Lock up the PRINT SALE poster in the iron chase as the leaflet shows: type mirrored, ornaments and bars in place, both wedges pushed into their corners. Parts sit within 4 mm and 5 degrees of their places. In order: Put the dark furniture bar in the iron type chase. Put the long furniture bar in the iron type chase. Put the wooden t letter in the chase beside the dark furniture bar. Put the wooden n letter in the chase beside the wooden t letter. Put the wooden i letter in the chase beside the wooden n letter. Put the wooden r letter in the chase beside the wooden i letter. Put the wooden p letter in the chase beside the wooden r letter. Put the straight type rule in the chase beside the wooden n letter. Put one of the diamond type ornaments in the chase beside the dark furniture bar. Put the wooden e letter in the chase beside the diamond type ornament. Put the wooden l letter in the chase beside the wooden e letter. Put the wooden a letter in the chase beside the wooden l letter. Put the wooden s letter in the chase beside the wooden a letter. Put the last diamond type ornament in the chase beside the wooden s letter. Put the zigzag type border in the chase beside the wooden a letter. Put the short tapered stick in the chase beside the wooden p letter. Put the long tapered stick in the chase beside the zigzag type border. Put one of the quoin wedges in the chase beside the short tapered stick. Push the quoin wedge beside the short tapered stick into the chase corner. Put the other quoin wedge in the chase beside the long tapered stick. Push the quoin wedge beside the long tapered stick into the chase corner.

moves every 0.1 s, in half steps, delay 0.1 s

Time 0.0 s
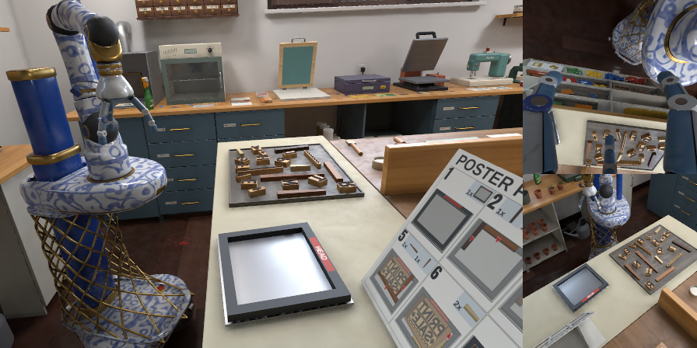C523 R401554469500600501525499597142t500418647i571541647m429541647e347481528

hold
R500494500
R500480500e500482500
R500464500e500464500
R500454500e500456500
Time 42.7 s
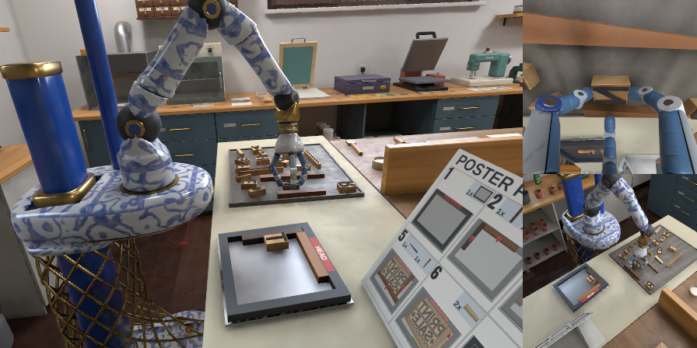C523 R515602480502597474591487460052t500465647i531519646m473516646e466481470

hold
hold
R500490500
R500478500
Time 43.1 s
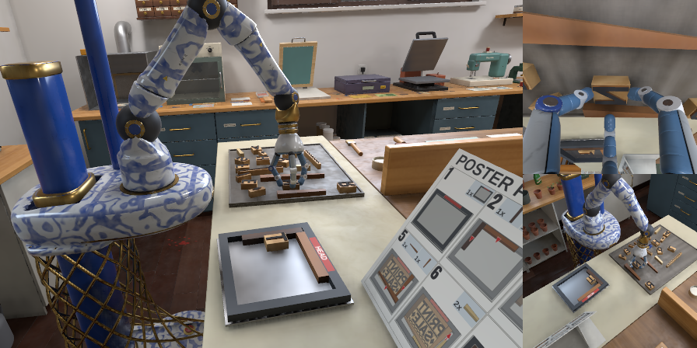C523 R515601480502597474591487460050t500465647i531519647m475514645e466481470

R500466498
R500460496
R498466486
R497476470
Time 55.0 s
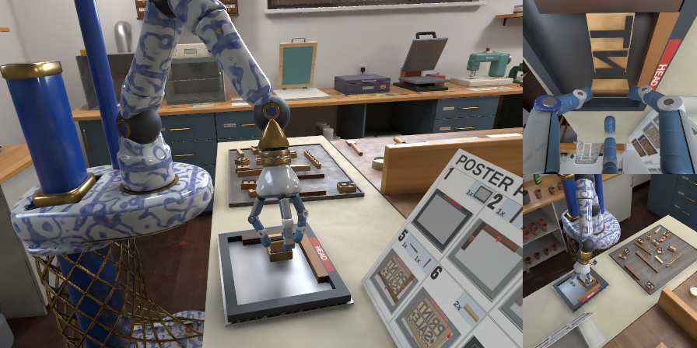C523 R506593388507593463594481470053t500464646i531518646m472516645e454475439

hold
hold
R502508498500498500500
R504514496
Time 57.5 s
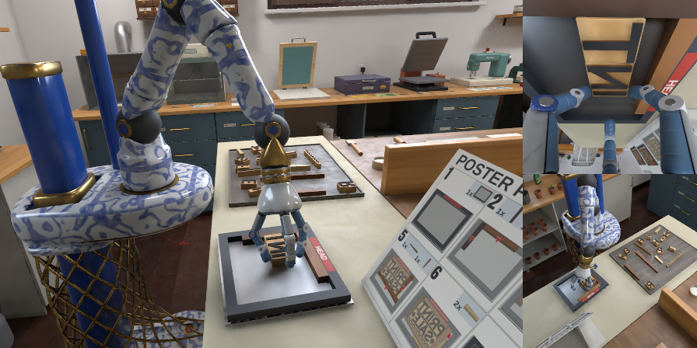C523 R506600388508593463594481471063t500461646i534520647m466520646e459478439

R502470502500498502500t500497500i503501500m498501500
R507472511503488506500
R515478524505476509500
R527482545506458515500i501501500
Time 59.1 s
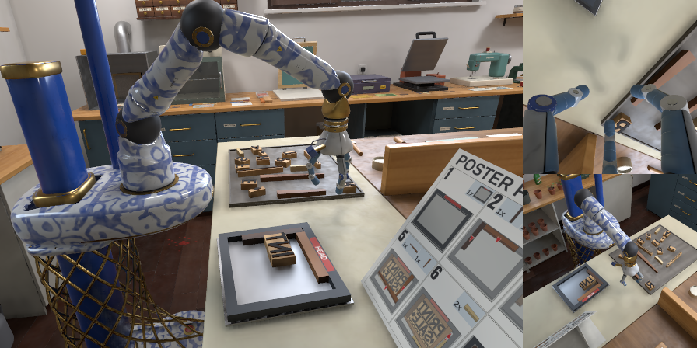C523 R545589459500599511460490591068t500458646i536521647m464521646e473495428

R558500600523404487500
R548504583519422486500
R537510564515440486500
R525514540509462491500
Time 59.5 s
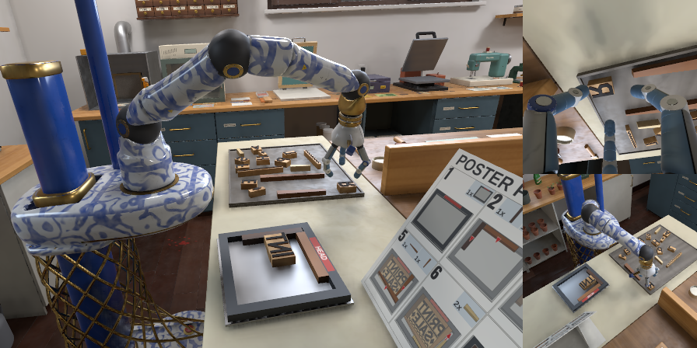C523 R555590477498597524415486551068t500458646i536521647m464521646e484508430

R512516521505480493500
R505510509504492496500
hold
hold
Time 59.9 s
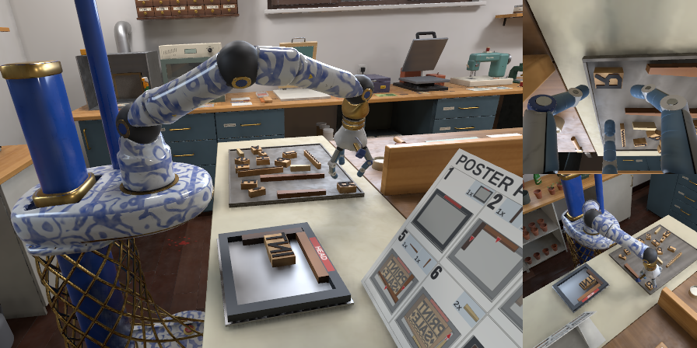C523 R557592480498597526410487542068t500458646i536521647m464521646e485511430

R500500500
R500502500
R503508506
R503516510
R503524508
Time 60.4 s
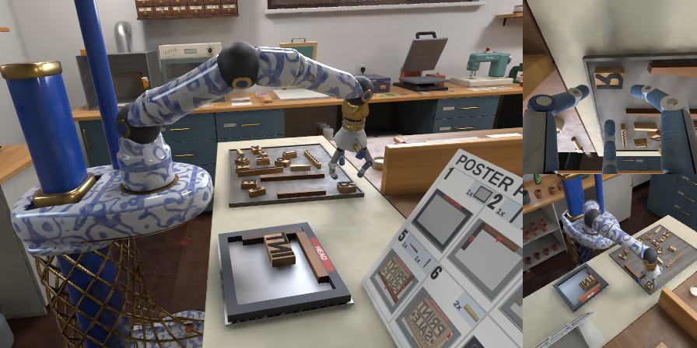C523 R557594481498597526410487542068t500458646i536521647m464521646e486512431

R500530504
R500528500
R500524500t500502500i498498500m502499500e506516495
R500518500t500508500i493496500m507496500
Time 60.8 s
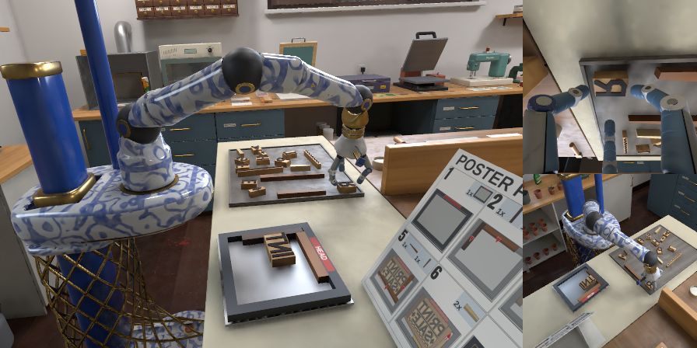C523 R557600482498597526410487542067t500458646i536521647m464521646e488515431

R500512500t500512500i489494500m510494500
R500506500t500512500i489494500m510494500
Rt500500499i498498499m501500500
Rt500500499i498496498m499501499
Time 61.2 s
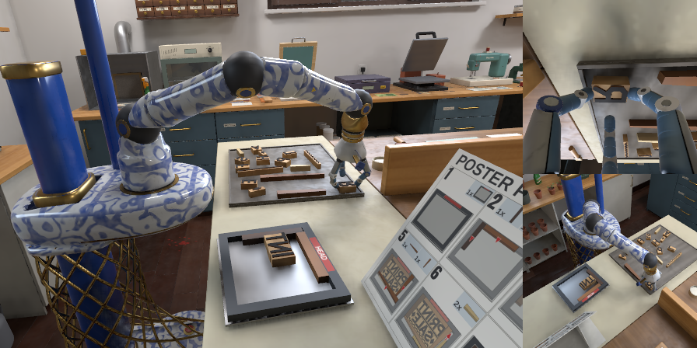C523 R557601481499597526410487542051t500465647i530520648m473515646e488516431

hold
Ri499496499
hold
hold
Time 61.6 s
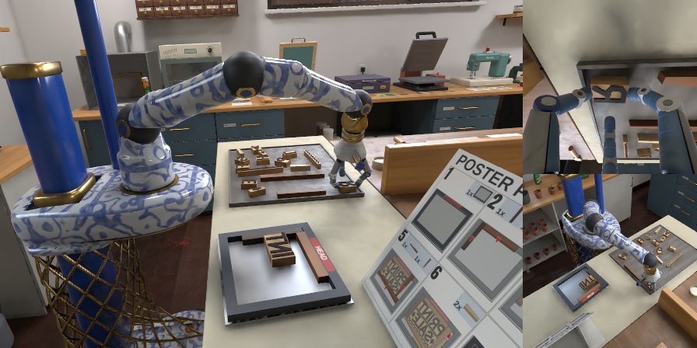C523 R557602482499597526410487542054t500464646i530518646m471517645e488517431

R500490498
R500480498
R498468500
R498464500
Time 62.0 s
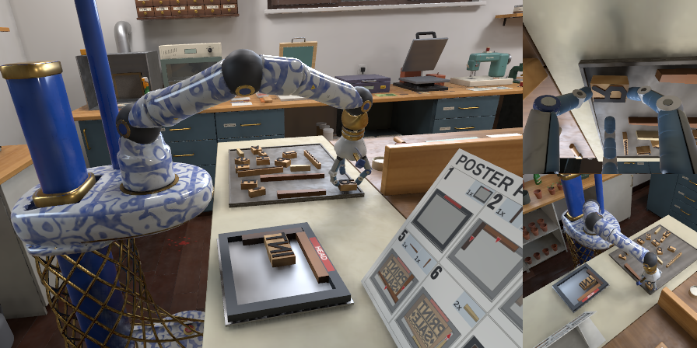C523 R557598481499597526410487542054t500463646i531518646m471517645e487515431

R495468489498510504500
R487476473495522507500
R477482454493538509500
R467486437491554511500
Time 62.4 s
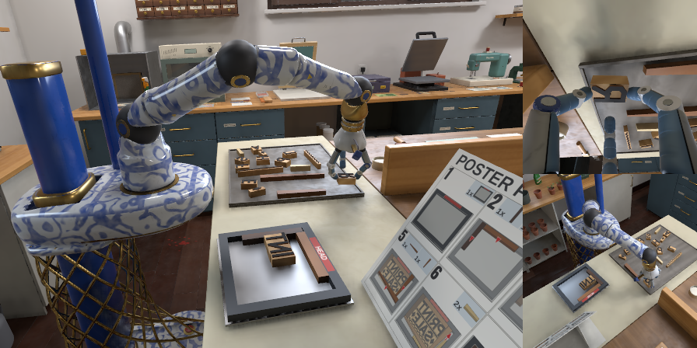C523 R554592476499597523419486557054t500463646i531518646m471517645e483509429

R456490414487574513500
R448492399484588516500
R444492392483594514500
R443496390483596510500
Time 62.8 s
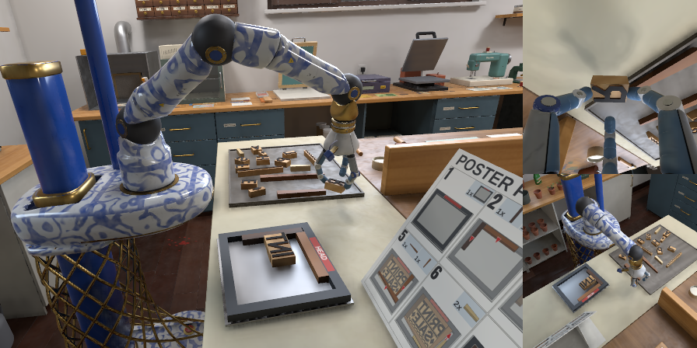C523 R544591455500599513468488594054t500463646i531518646m471517645e472495426

R443496390483596508500e448450500
R444496392485596506500
R444498392484596502500
R444498392484596500500
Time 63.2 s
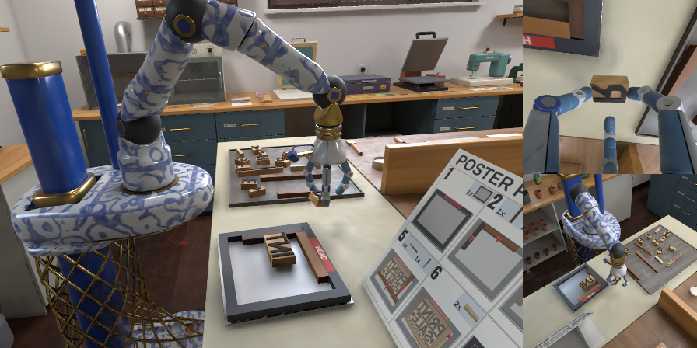C523 R532591431502600501539499592054t500463646i531518646m471517645e461485427

R444496392485596496500
R446496391485596494500
R444496392485594492500
R446498391485594488500
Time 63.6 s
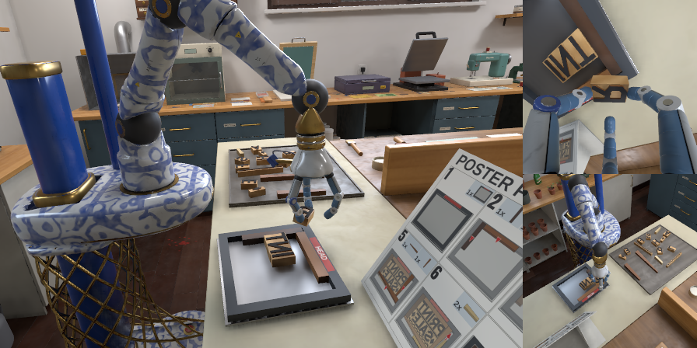C523 R520590408503599489590502544054t500463646i531518646m471517645e455480430

R446500395486590483500
R449500405488584483500
R459504422490570485500
R469508439491552489500
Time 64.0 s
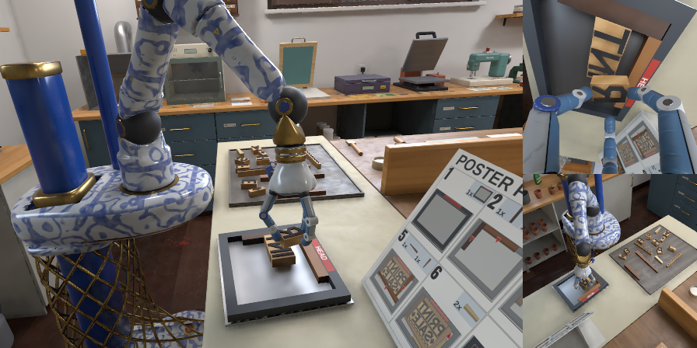C523 R510590387504598478598492484054t500463646i531518646m471517645e452478431

R480514462493532493500
R490514479495518494500
R495510491498508498500
hold
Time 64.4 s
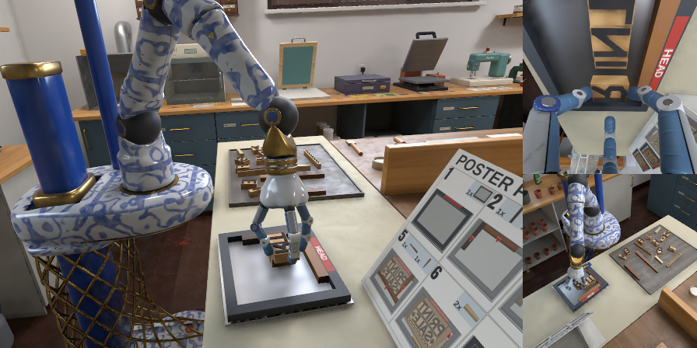C523 R507593381504597475594487468054t500463646i531518646m471517645e453479430

hold
hold
R502506502500496500500
R504514502500492500500
R504520500
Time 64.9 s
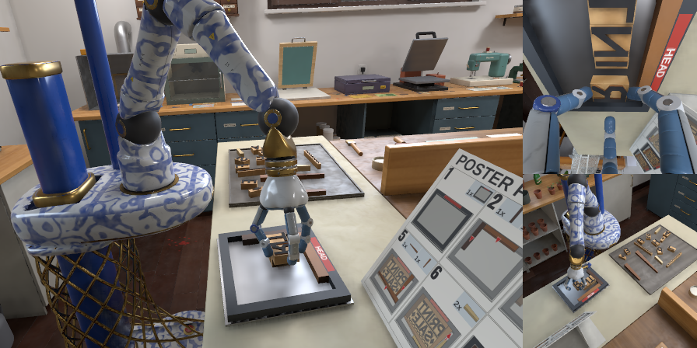C523 R507594381504597474594488469054t500463646i531518646m471517645e454479430

R502526500
R500528500
R500528500
R498520504
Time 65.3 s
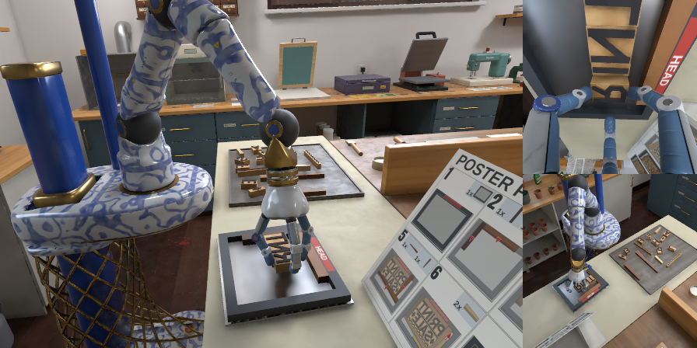C523 R508600381505597475595488471054t500463646i531518646m471517645e457482428

R499512506i499497499
Rt500501500i500499500
Rt500499500i501500500
Rt500498500i501501500m499501500
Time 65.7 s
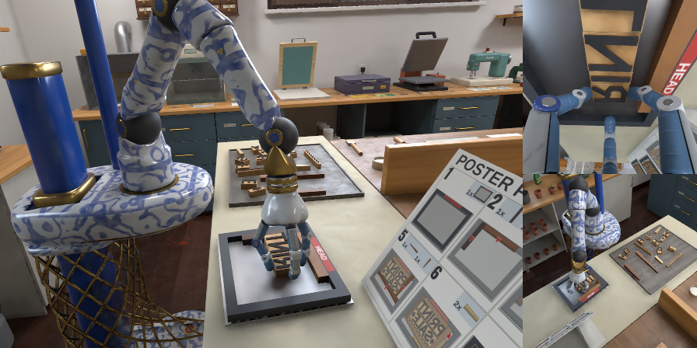C523 R508602382505597474595487471054t500463647i531518646m471517645e458482428

Rt500497500i502501500m498501500
Ri502501500m497502500
hold
Rm497502501
Ri501500500m497501501
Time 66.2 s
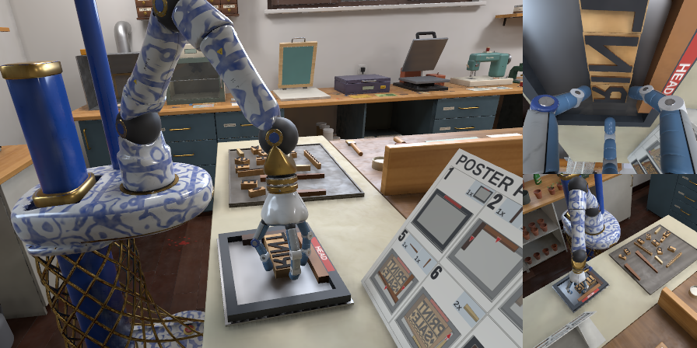C523 R507602382505597474595488471061t500460647i534520646m467519646e458482428

hold
Rm498501500
Rm499501500
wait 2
R500494500
R500486502
R500476502
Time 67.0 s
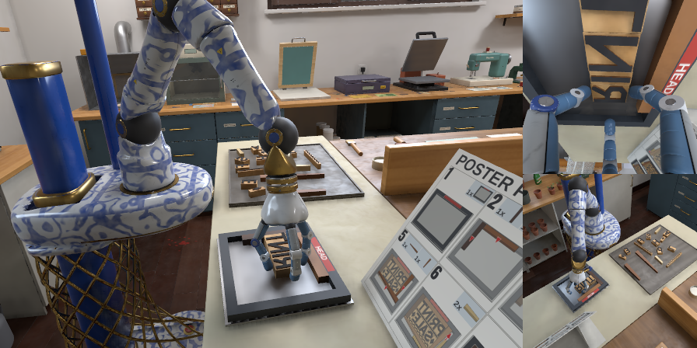C523 R508601382505597474595488471063t500460647i534520646m466520646e457482429

R500470502t500497500i503502500m497501500e480488500
R500472514502502500500e483486506
R499478530502504500500e490484519
R502482556500508500500e496484535
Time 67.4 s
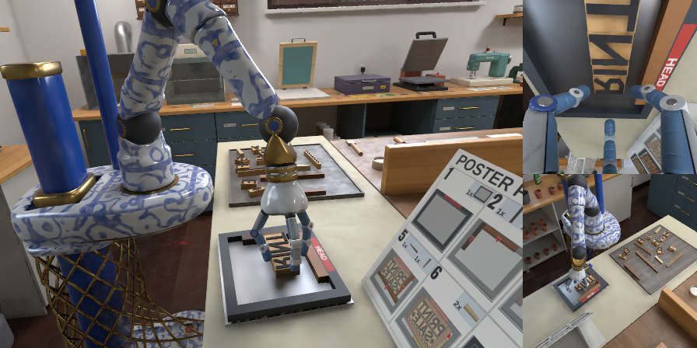C523 R507596384505597475595488470067t500458647i536521646m464521646e454478431

R505486580498512502500e497482547
R504488606498516502500
R504490624500520502500
R503492633500520502500
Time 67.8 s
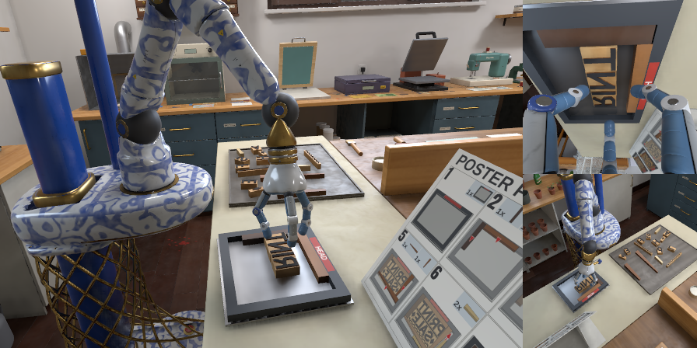C523 R508593403502596474591488461069t500458647i537521646m463521646e453474443

R505494634498520502500
R505496634498520502500
R505496634498520502500
R503496635500520500500
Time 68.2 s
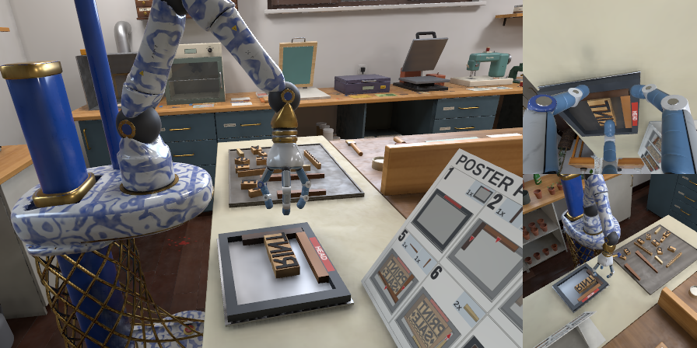C523 R508591432497596472585488448069t500458647i537521646m463521646e454473456

R503496636500520500500
R505494634498520502500
R507496634498520502500
R505496634498520500500
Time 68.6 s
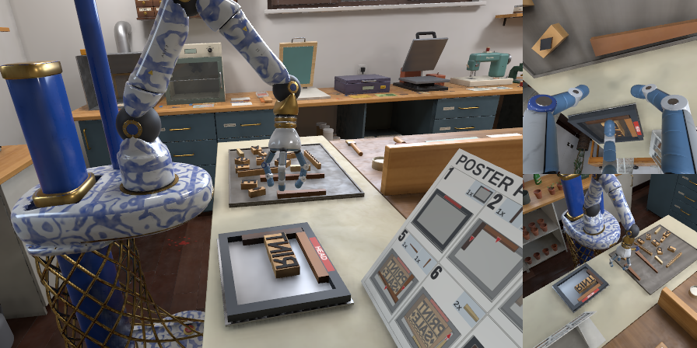C523 R509590460492595471576487436069t500458647i537521646m463521646e457475467

R503496635498520500500e525522547
R503496635498520500500e530526549
R505496632496520500500e530532555
R505496632496518500500
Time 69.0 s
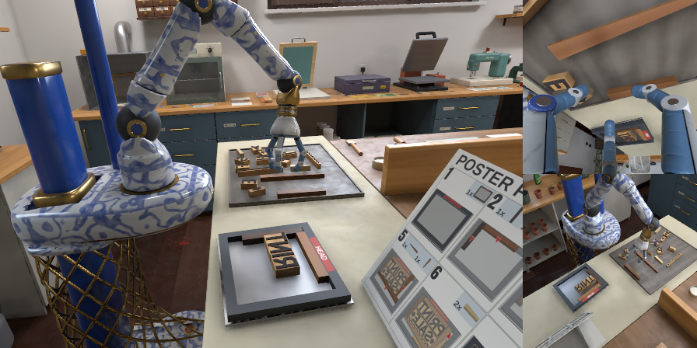C523 R509589489487594470566485426069t500458647i537521646m463521646e463480478

R503496635498518500500
R504498628498518500500
R503500618496518500500
R503504596496514500500
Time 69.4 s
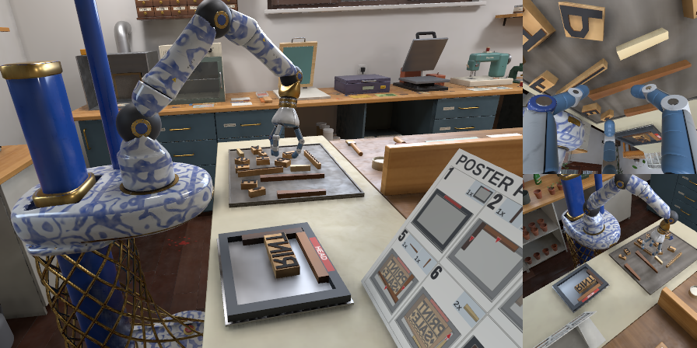C523 R510588517482593469555483418069t500458647i537521646m463521646e469490492

R502508574498510498500
R501512546500508498500
R501514524
R501510510
